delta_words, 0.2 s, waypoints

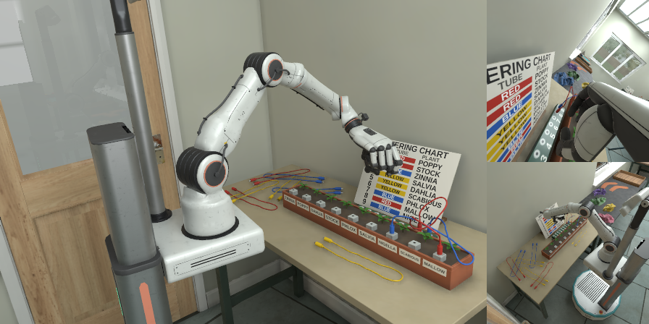R 440 569 1351, 9 98 -16, 57 -18 -80, 15, tips 24 41 155, 24 93 157, 9 62 106, -14 57 94, -30 55 85. Base. Camera 1558, -3 33 94, 100 10 0

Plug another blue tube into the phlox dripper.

R near 1 tipaway 0 close 1t500500500i500500500m500500499r500500500l500500500 B500502500
